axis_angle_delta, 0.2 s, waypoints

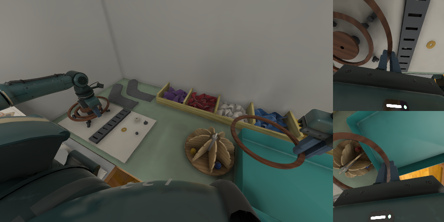R 409 -245 1027, 0 0 -100, -17 -98 0, 10. L 331 564 896, 0 0 -100, -18 -98 0, 9. Base. Head 26 43. Camera 104 36 1325, 66 32 -68, 44 -90 0

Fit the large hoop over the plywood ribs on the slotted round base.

right position: 0.0 0.0 0.0; rotation: 0.81 -0.57 -0.13 0.1; gripper: 0.0
left position: -0.1 -3.9 2.0; rotation: 0.05 0.04 -1.00 5.2; gripper: 0.0
base: 0.0 0.0 0.0
head: -0.1 -0.2
